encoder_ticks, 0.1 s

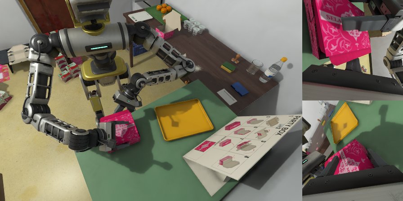R joints 54 23 -49 85 95 -76 -18, 474 18 926, -11 78 -62, 86 -23 -45, 88. L joints 59 44 -75 133 51 -53 83, 363 -9 919, 32 -69 -65, -22 -73 65, 0. Torso joints 377. Base. Camera 735 -5 1570, -51 25 -82, 34 94 7
2665,2310,1489,3014,3123,1188,1842,88,2716,2549,1195,3557,2626,1446,2992,0,377,0,0,2048

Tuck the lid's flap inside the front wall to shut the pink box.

2662,2312,1489,3018,3120,1191,1827,88,2743,2545,1206,3509,2764,1448,2959,0,377,0,0,2048
